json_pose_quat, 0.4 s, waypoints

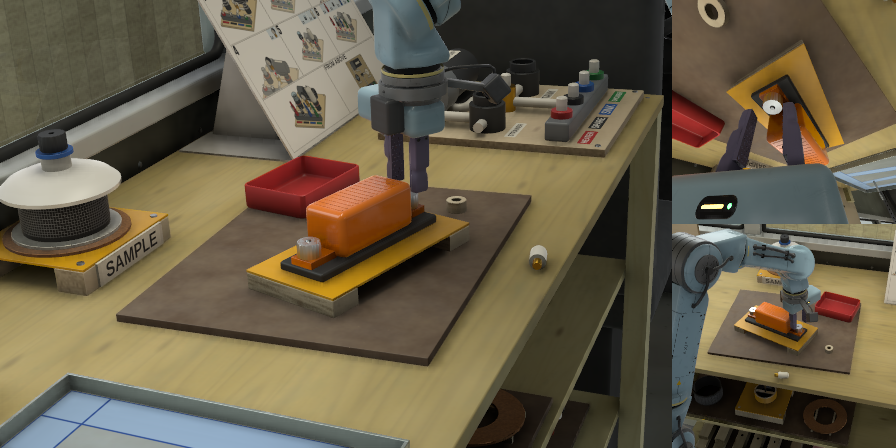R 498 -184 942, 1 0 -100, -83 56 -1, 32. Camera 97 807 1331, 42 -83 -38, -90 -43 -6
{"arm": {"position": [0.498, -0.184, 0.942], "rotation": [0.003, -0.471, 0.882, -0.002], "gripper": 0.032}}

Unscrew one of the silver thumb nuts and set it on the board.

{"arm": {"position": [0.500, -0.186, 0.925]}}
